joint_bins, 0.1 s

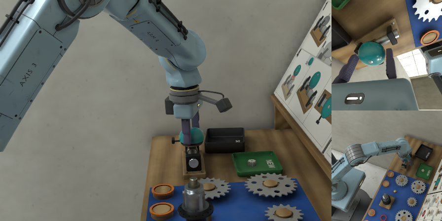R joints -23 35 27 96 -36 62 -123, 457 349 82, 0 0 -100, -29 -96 0, 69. Torso joints 437. Camera 440 -597 440, -3 96 -29, 100 0 -8

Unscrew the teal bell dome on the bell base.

120 126 120 130 136 124 166 246 128
